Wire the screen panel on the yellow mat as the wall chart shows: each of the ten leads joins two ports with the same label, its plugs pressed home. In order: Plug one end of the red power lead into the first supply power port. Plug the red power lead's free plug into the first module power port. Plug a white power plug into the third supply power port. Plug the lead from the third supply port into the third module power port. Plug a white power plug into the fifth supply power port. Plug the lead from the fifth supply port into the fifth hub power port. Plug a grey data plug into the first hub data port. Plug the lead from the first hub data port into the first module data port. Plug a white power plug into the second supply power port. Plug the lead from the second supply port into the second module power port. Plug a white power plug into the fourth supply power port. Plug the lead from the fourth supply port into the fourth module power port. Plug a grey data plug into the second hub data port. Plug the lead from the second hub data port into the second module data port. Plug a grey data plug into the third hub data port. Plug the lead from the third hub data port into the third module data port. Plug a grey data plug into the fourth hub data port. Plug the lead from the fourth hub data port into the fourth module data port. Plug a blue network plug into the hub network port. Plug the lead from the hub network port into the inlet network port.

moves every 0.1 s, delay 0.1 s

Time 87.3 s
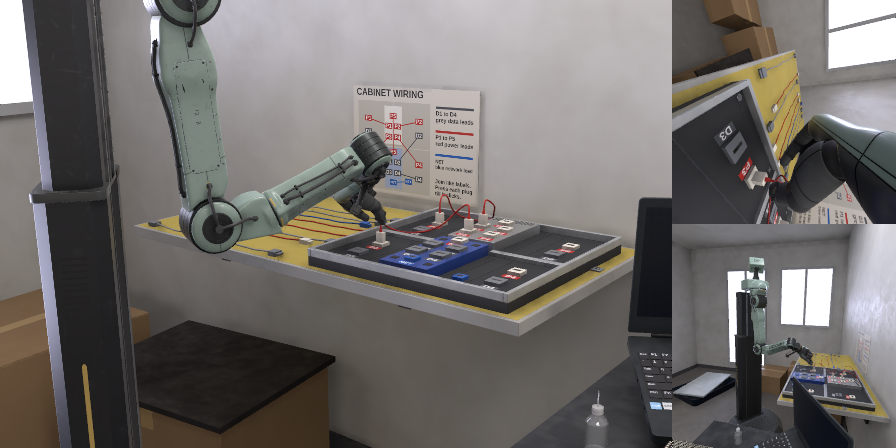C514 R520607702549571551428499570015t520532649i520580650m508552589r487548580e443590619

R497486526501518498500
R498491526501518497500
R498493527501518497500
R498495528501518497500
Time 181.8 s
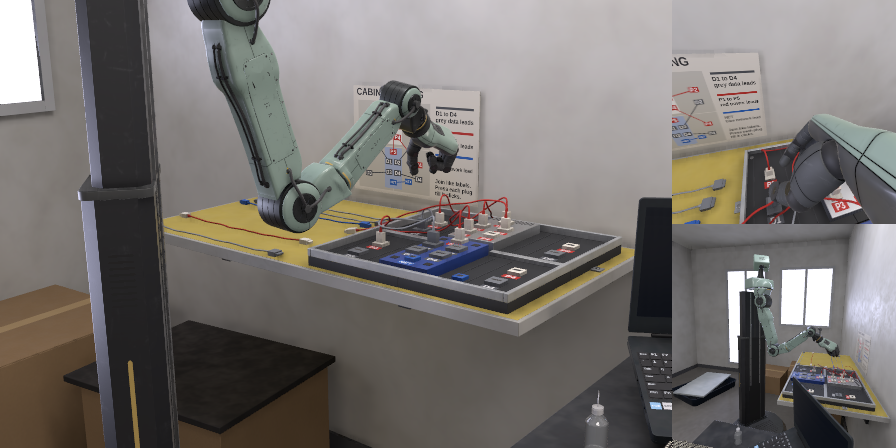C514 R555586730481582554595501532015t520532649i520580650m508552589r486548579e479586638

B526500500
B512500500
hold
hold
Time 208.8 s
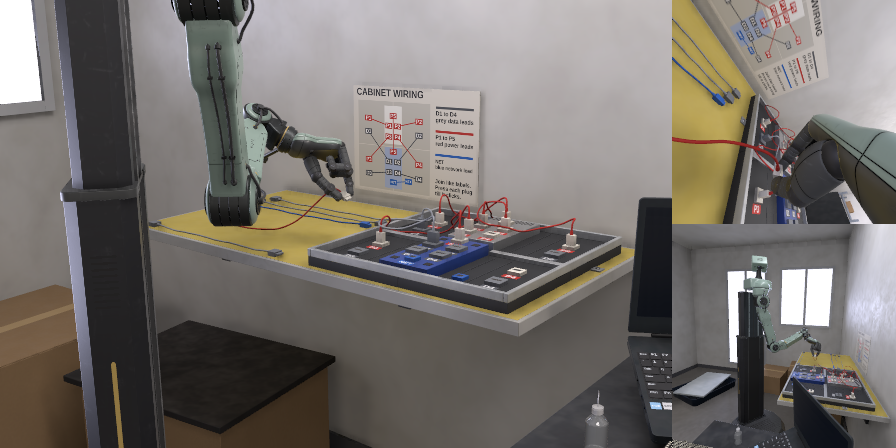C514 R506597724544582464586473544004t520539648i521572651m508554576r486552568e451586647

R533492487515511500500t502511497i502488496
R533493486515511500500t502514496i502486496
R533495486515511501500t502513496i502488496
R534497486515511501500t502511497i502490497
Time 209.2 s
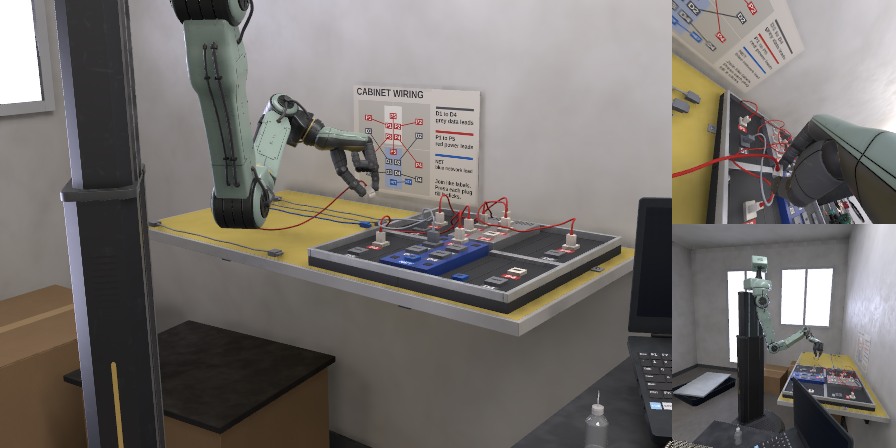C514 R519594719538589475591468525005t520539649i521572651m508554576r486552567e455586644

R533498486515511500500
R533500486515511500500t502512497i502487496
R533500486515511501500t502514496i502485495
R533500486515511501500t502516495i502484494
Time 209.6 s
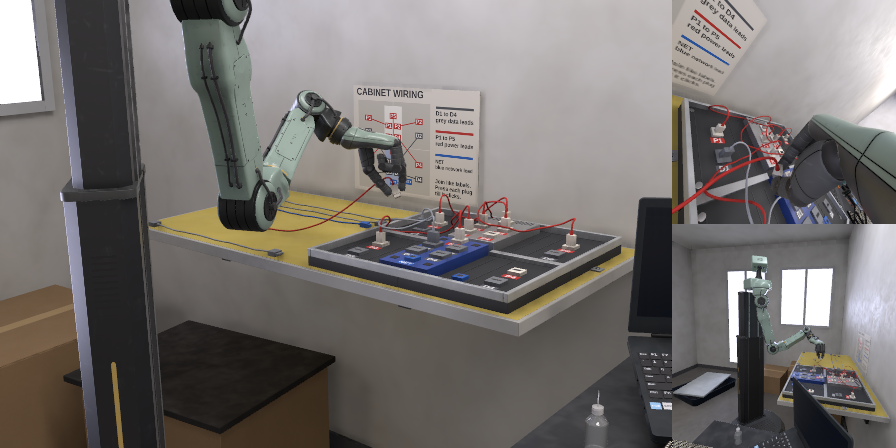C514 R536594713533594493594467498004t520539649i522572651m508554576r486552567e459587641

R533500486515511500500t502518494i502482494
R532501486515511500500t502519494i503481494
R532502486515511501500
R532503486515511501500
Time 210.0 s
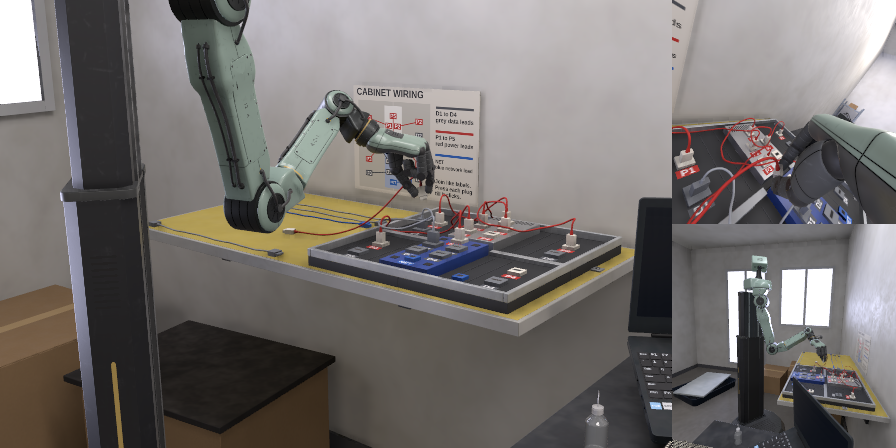C514 R550594708531595510593472474004t520540648i521572651m508554576r486552567e463587640

R533504486515511500500i503480493
R532505486515511500500
R531505486515511501500
R532507486515511501500
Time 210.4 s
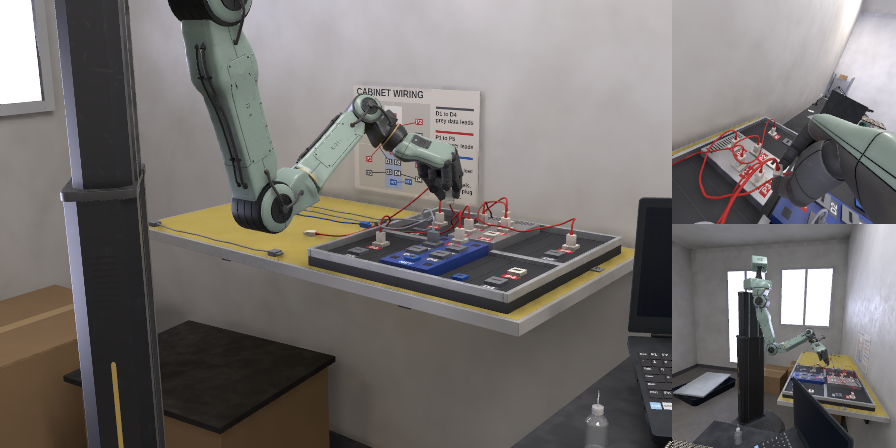C514 R565596702532591526587483454004t520540648i521572651m508554575r486552567e467586638

R533509486515511500500
R532515488513510500500
R529522492510508501500
R522524496506505500500
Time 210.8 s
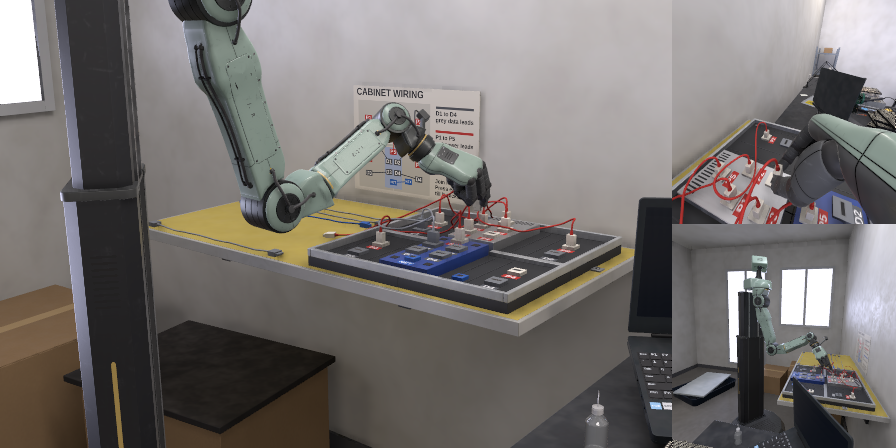C514 R580600697536584541578496438004t520540648i521572651m508554575r486552567e472586637

R511521501
R503515502
R500508502t503516495i503483494
R500503501500500500500t503514496i503485495
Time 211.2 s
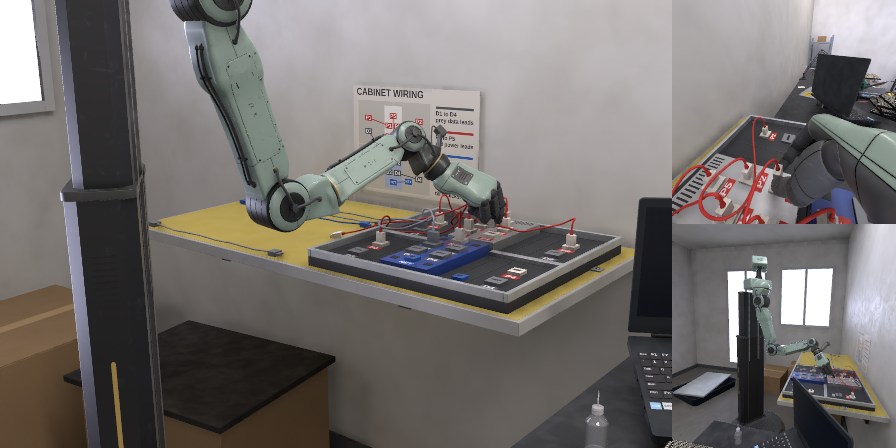C514 R586609697538582543575500434004t520540648i521572651m508554575r486552567e474585637

Rt502509498i501491497
hold
hold
hold
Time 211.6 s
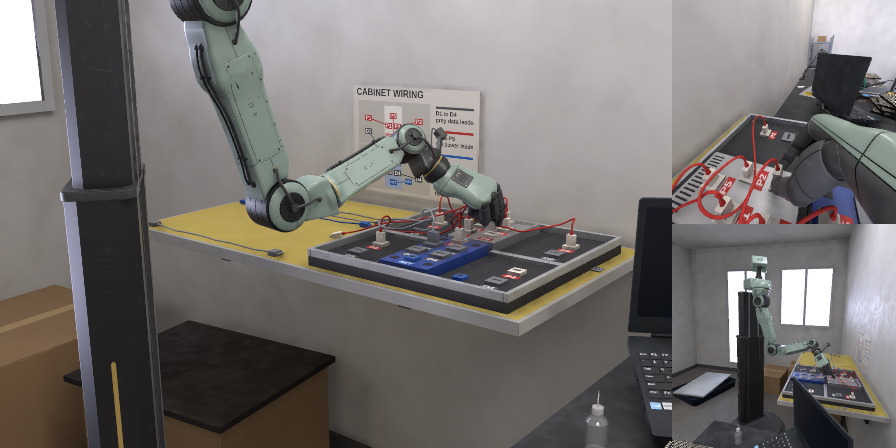C514 R586610697538582544575500434005t520539649i521572651m508554575r486552567e474585637

hold
R499502500501503501500
R498505500502505502500
R499504500
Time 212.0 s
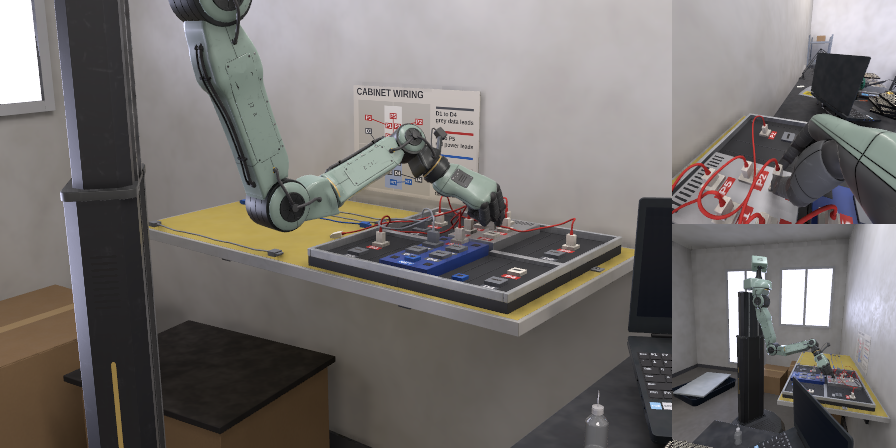C514 R586610697538582543574501433005t520539649i521572651m508554575r486552567e474585638

R500503500500501501500
R500502500
R500503500
R500503500
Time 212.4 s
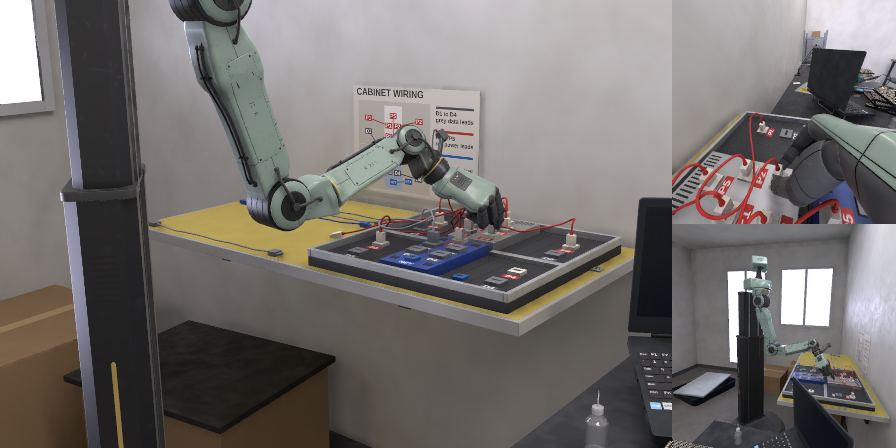C514 R586612697538582543572503431005t520539649i521572651m508554575r486552567e474585638

R500503500
R500503500
Rt502512496i502489497
Rt501514496i502487497
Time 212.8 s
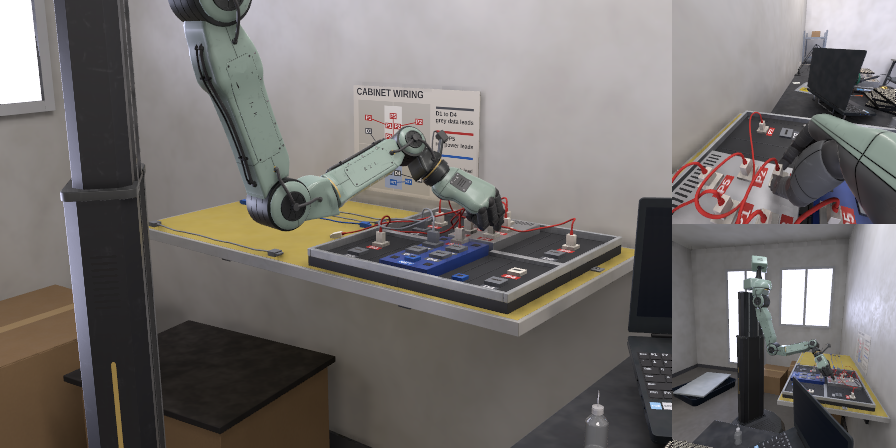C514 R586612697538582543572503431005t520539649i521572651m508554575r486552567e474585638

Rt501515495i502485495
Rt501516495i503482494
Rt501518494i503481493
Ri503480494
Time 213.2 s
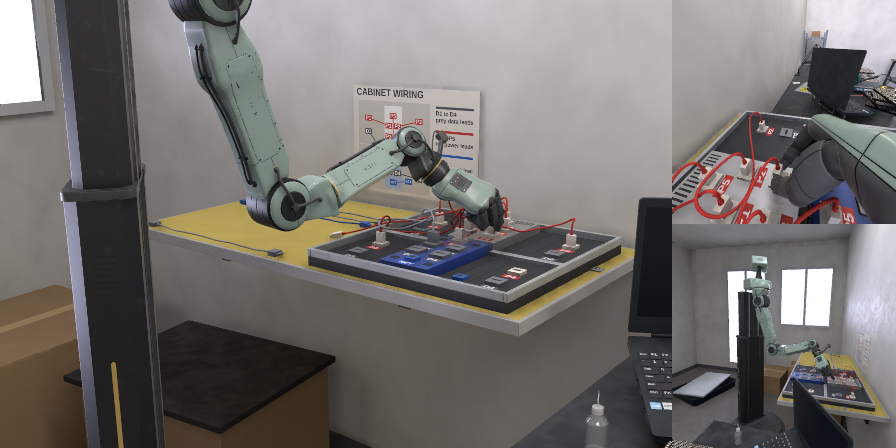C514 R586612697538582543572503431004t521540648i521572651m508554575r486552567e474585638

hold
Rt502523492i504476491m500500501r500500501
R500501500499500499500t504535485i507464483r500499501
R499500500498499498500t505540481i508459479
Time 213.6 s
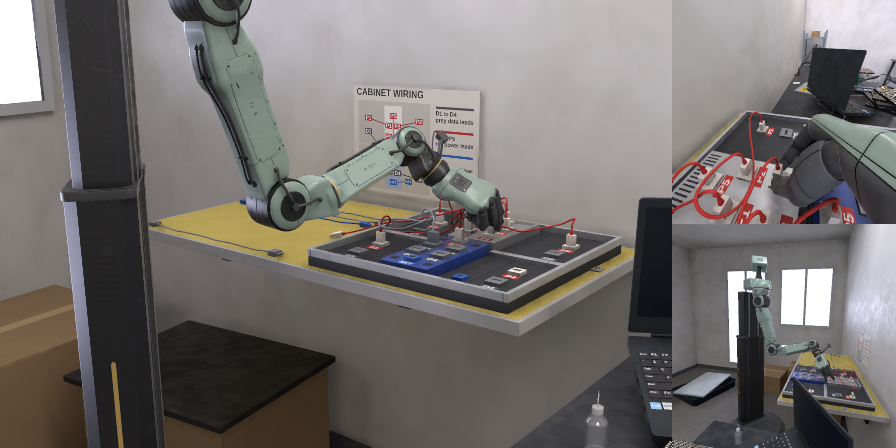C514 R586612697538582543572503431003t521540648i521572651m508554576r486552567e474585638

Rt505541480
Rt504538482i507462481m500500499r500501499
R501501501t503531487i505468486m500501498
R501503501t502524491i504475490m500501497r500501498
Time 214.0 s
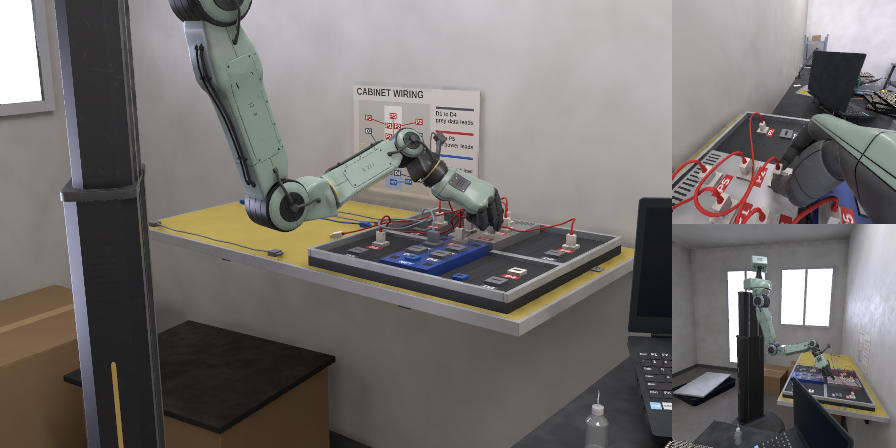C514 R585612697539582542573500431002t521541648i522572651m508554576r486551568e473585638

R501505501t502521493i503477492m500501499
R501507501t503525491i503473489
R501510501t504529488i504469486m500500501r500500501
R501512501t504533486i504465484m500499501
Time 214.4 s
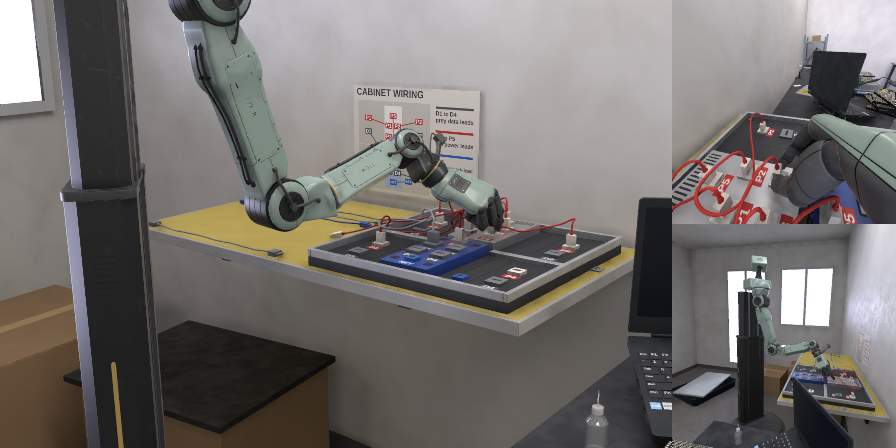C514 R586613697540582542573500431003t521541648i524572651m508555574r486552566e473585638

Rt504537483i504462481
Rt505540481i508458479
hold
Ri508459479
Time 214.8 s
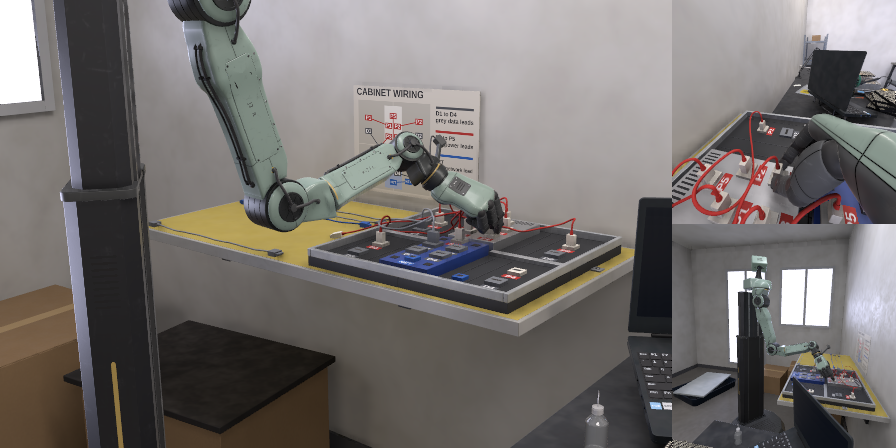C514 R586614697540581542573500431002t521541648i521572651m508554575r486552567e473585637

R501506501
R501504501
R500503501
R500502500
hold
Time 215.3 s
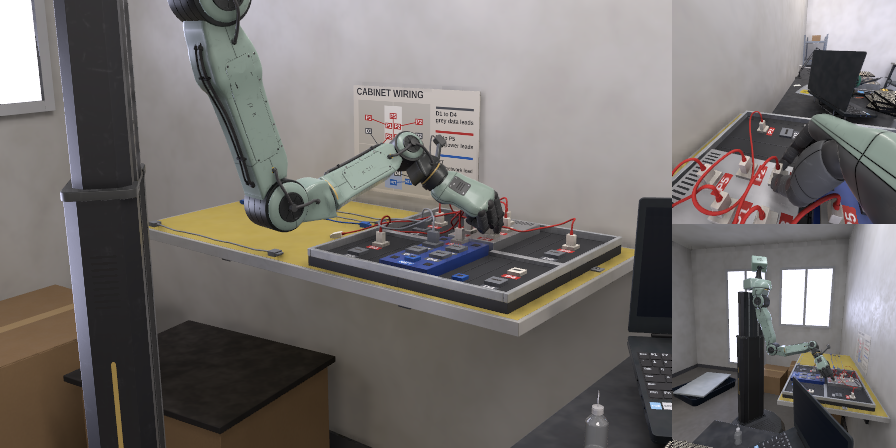C514 R586614697540582542573500431002t521541648i521572651m508554575r486552567e473585638

R500502500
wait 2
R500501500t502521493i504478492
Rt500501500i500499500
R500500500t500499500i500501500
R499500500
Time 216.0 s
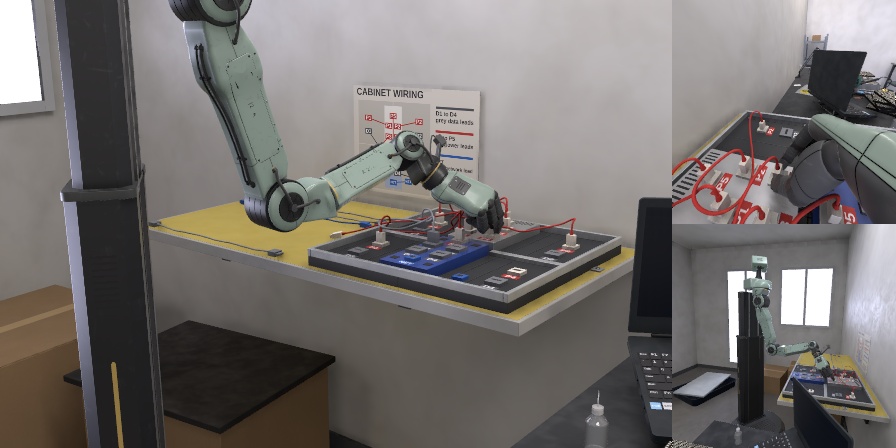C514 R586614697539582542573500431004t521540648i522573651m508554575r486552567e473585637

R499499500t500500499i499500499
Rt500500499i499500499
Rt500496499i499504499m500500501r500500501
R500499499t499492500i499507499m500500502r500498505
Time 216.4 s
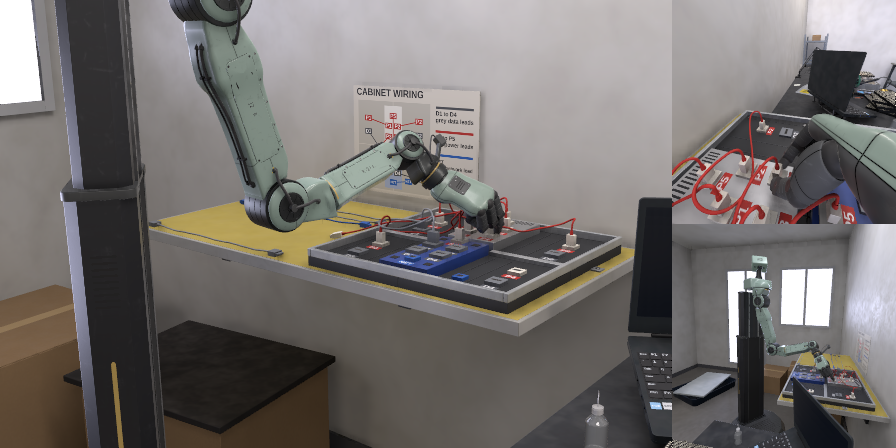C514 R585614697539582542573500431007t521539648i521575651m508554575r486552567e473585637

Rt499493501i499506499m500499508r500496508
Rt499498501i500502500m500497508r500497508
R500499500t500500501m500499509r500499506
R497494498m500501505r500500504
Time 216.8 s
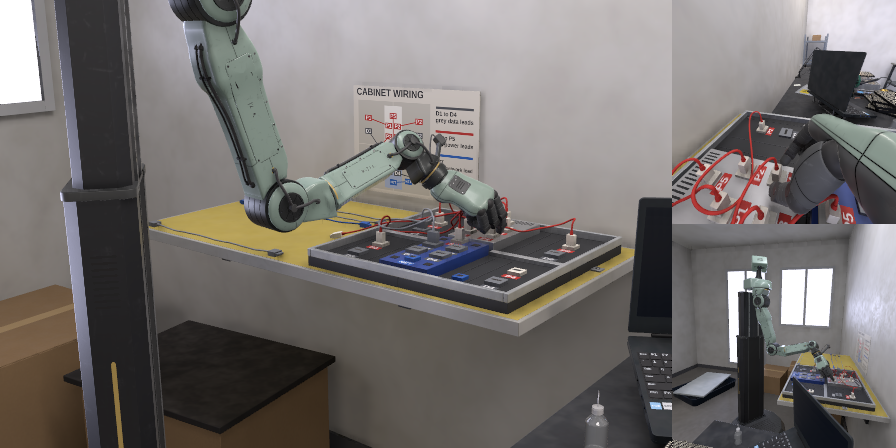C514 R585613697539582542573500431016t520532648i520582650m508552582r486549575e473585637

R495488495m500502504r500500503
R493480492m500500503
R491474492500499500500
R485472500500493500500
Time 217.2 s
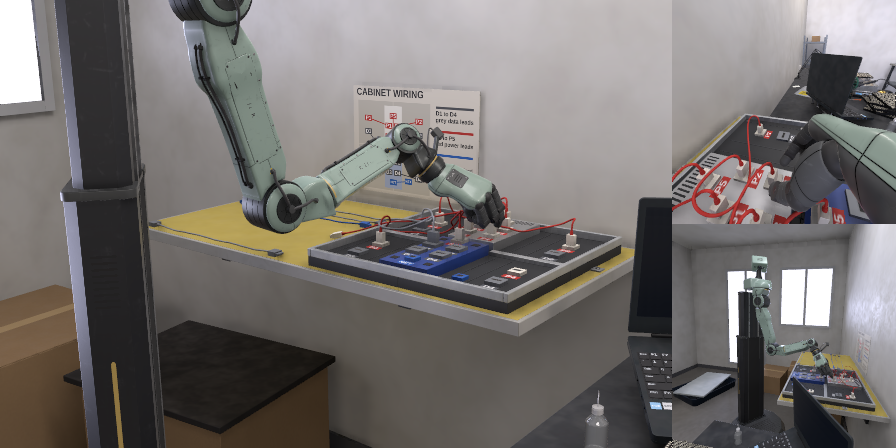C514 R583608695539582542573500431015t520532649i520581650m508553588r486549579e472586636

R480474509500487500500
R479479512500484500500
R480485512500483501500
R481490512501482501500
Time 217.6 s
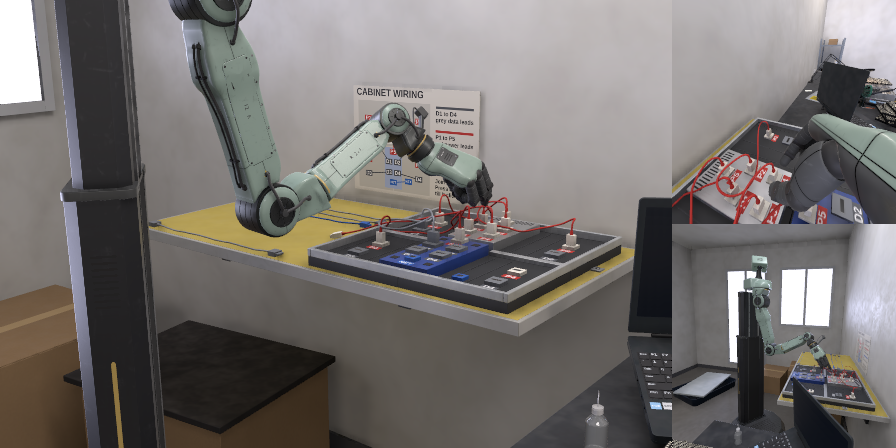C514 R575597697532582548583500444015t520532649i520581650m508552589r486549579e468587634

R482491513501481500500
R481493513501482500500
R480495514501482500500
R480496514501482500500
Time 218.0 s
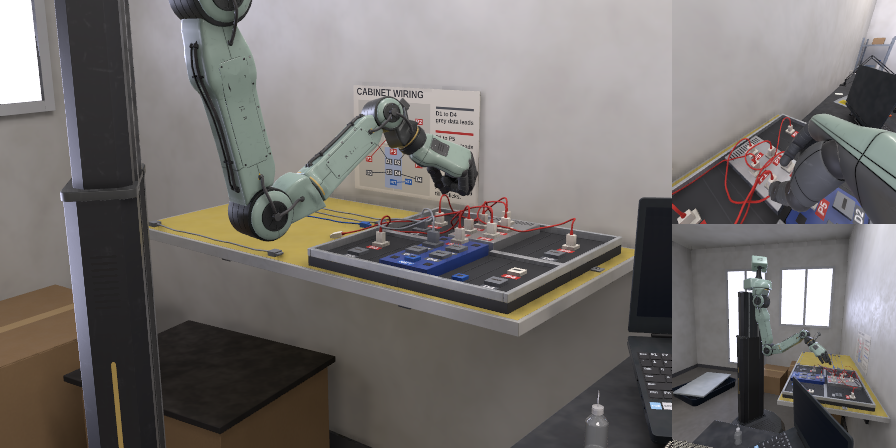C514 R566593703517582555595501469015t520532649i520581650m508552589r486549579e466588631

R480497514501482500500
R480497514501482501500
R480498514500481501500
R480499514500481500500
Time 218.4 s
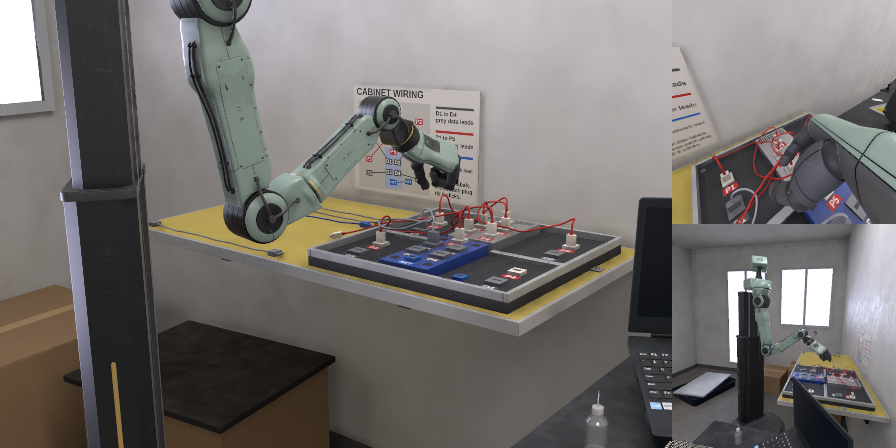C514 R557591709504581558600501493015t520532649i520581650m508552589r486549579e464588629

R480500515501482500500
R480501515501482501500
R480501515501482501500
R480502515501482501500
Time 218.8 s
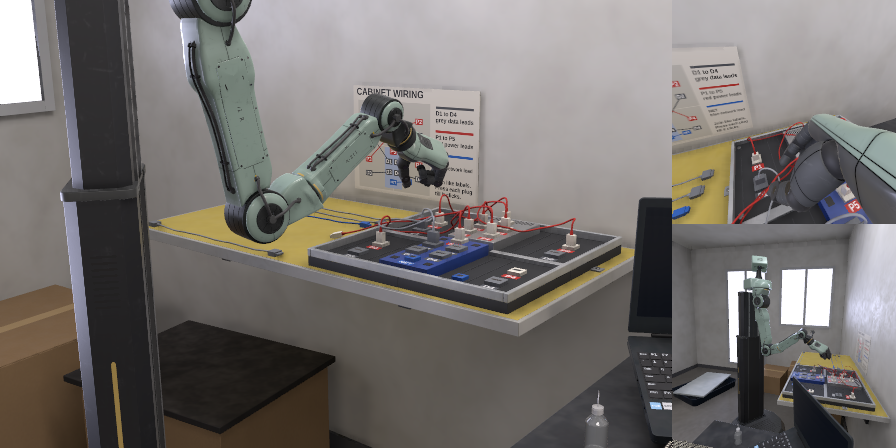C514 R546591716485581557597501524015t520532649i520581650m508552589r486549579e465588629

R480502515501482501500
R480503515500482501500
R480504515500482500500
R481505515501482500500
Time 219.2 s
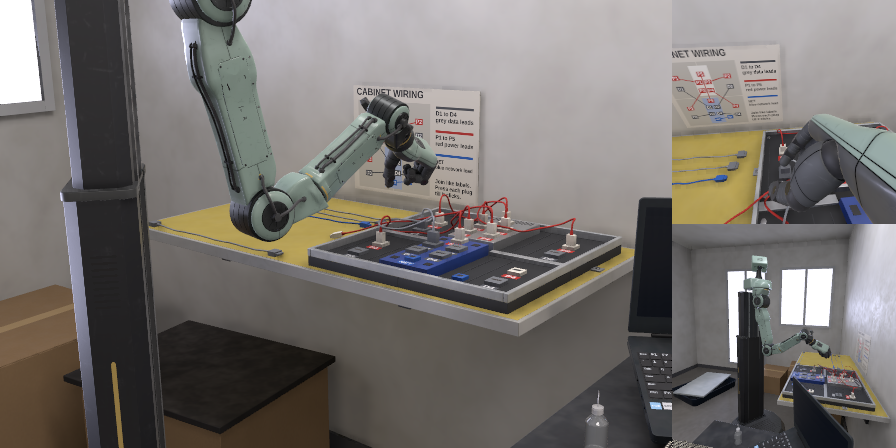C514 R536592723470581551587501550015t520532649i520581650m508552589r486549579e467588631

R481507515501482501500
R481509515500482501500
R481511515500482501500
R481512514501482501500
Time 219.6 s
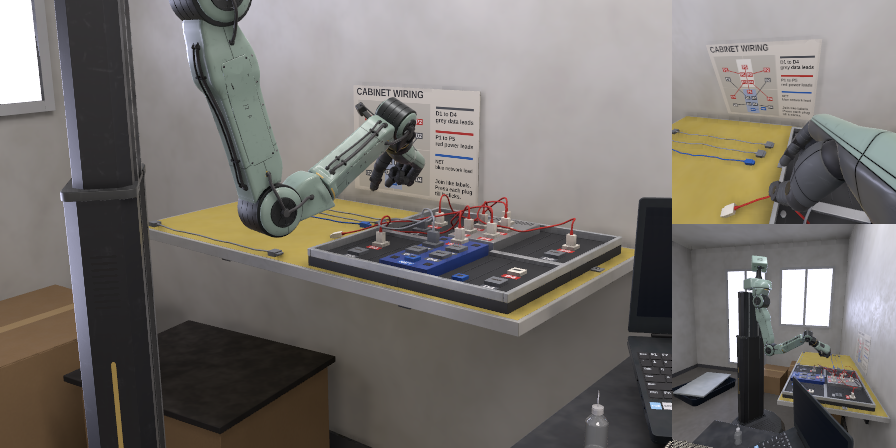C514 R528594728458580542572501569015t520532649i520581650m508552589r486549579e471586634

R482514513501482500500
R484520512500484500500
R487524510500487500500
R491522506500493500500
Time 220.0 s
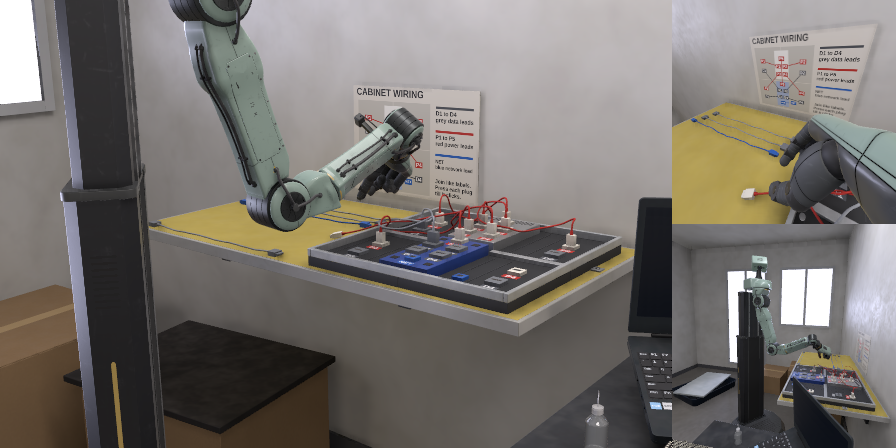C514 R519602734447580528548501588015t520532649i520581650m508552589r486549579e474585638

R494517503500498500500
R497510501
R498504500501500500500
hold
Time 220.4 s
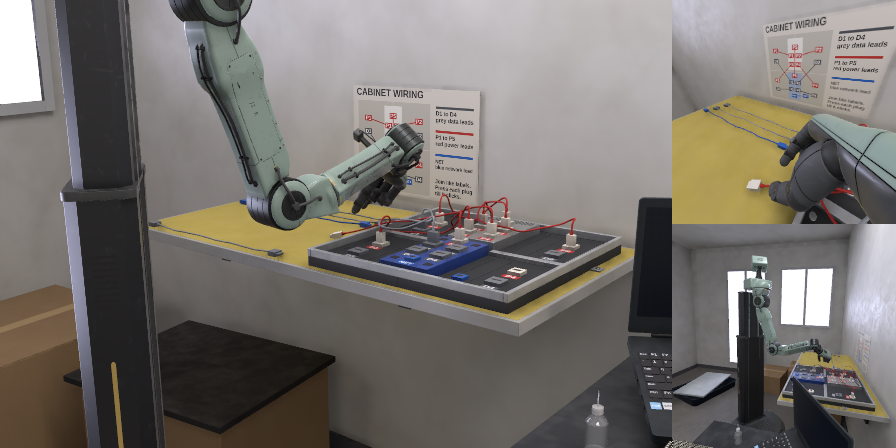C514 R516610736445580524542501591015t520532649i520581650m508552589r486549579e474585639

R500501500500500500500
hold
hold
hold
R496504502499499499500
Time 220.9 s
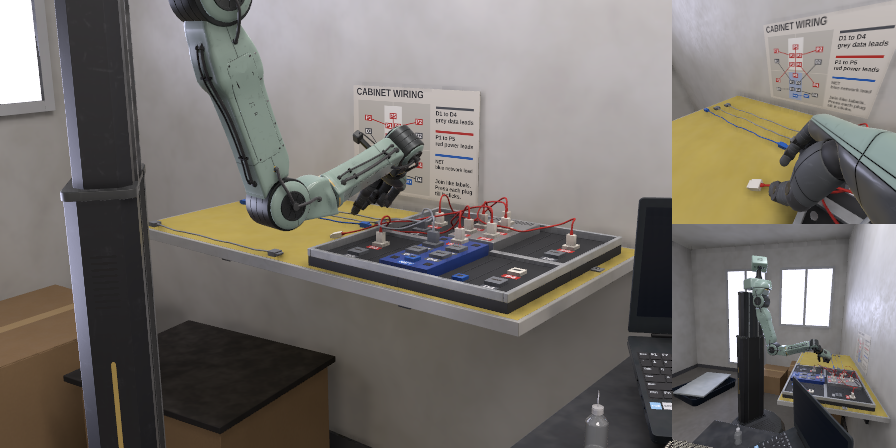C514 R515610736445580525541500591015t520532649i520581650m508552589r486549579e474585638

R490509506499498498500
R481515511499496497500
R476520514498494495500
R477524514498494494500
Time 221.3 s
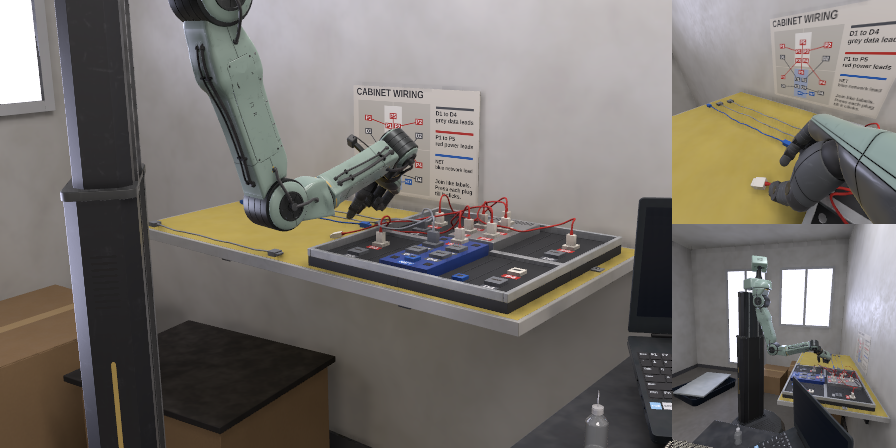C514 R512613738446581523539500592015t520532649i520581650m508552589r486549579e472585639

R482525511498495495500
R490521506499497497500
R496515502
R499510499
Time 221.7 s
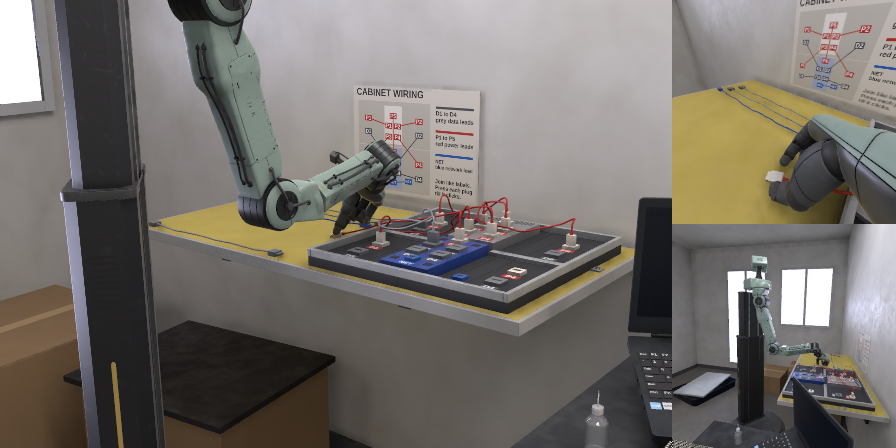C514 R503624743451586515531501595015t520532649i520581650m508552589r486549579e469585640

R500506499
R500503500
R500502500t499500500
hold
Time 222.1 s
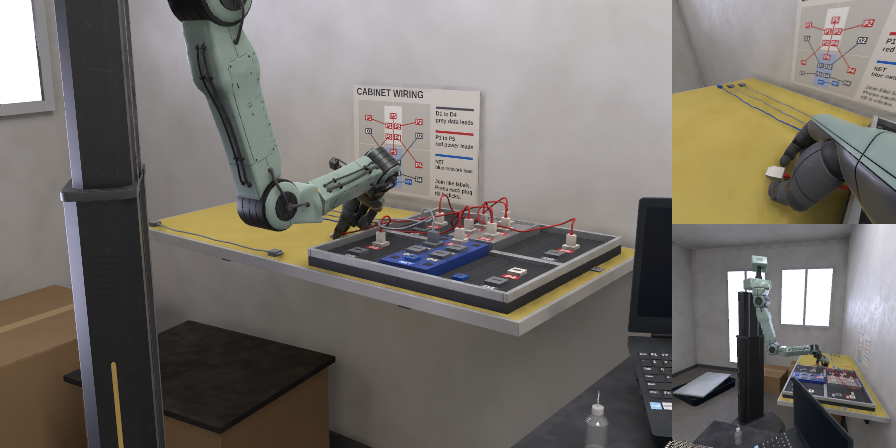C514 R503627743451586515531501595015t521532649i520581650m508552589r486549579e469586640

hold
Rt498504500i500496500
Rt499506500i501494500
hold
Rt499507499i501494500
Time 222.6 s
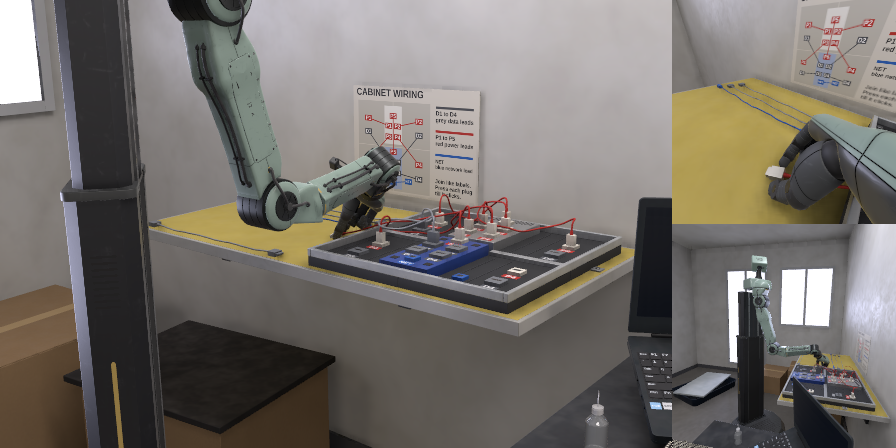C514 R503627743451586515531501595011t521534650i521576650m508552589r486549579e469586640

Rt498508499i500495500
Ri500495500
Rt498504499i500497499
Rt499511497i501490497m500500498r500500498
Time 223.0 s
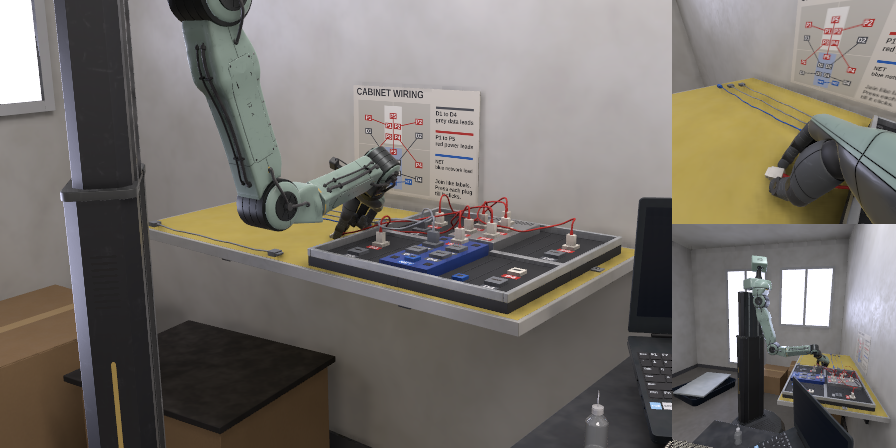C514 R503627743451586515531501595006t521537650i521572651m508552589r486549579e469586640

Rt500517494i503484494m500500496r500500496
Rt500520494i503483494
R500499500t500520494i503482494m500500496r500500497
R500493500m500500496r500500497
